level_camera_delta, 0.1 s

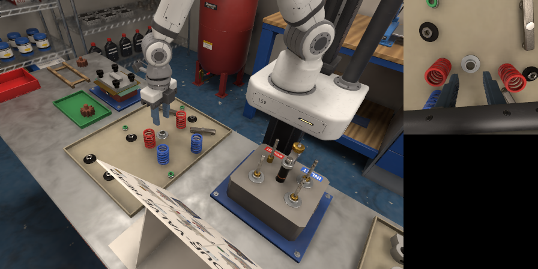R -101 489 596, 0 100 0, 55 0 84, 37. Base. Camera 570, 4 68 73, 100 -6 0

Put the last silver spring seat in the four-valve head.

R500510499500500500500
